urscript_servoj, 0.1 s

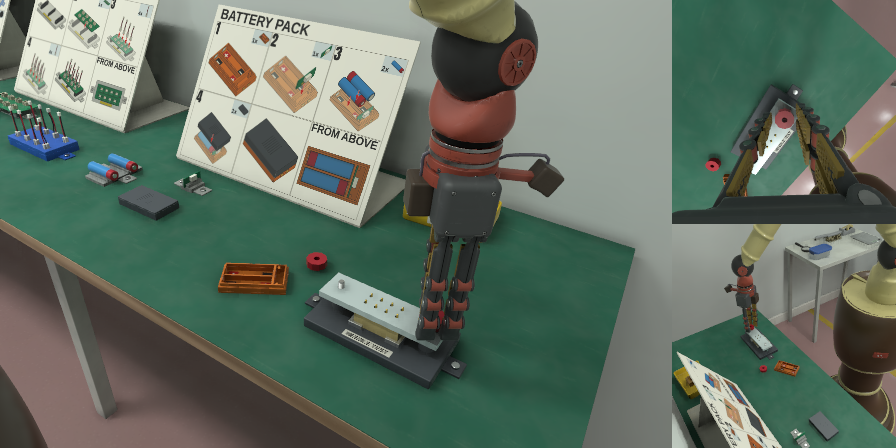R joints 79 22 35 87 -1 35 -155, 138 -563 73, -1 0 -100, -97 23 1, 37. Torso joints 260. Base. Camera -232 -329 452, 80 -25 -55, -27 -96 4
servoj([1.3789, 0.3890, 0.6061, 1.5263, -0.0089, 0.6171, -2.7062])
rq_move(184)
set_torso([0.260])
set_base([0.000, 0.000, 0.0000])

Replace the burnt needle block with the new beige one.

servoj([1.3816, 0.3851, 0.6076, 1.5301, 0.0037, 0.6120, -2.8877])
rq_move(209)
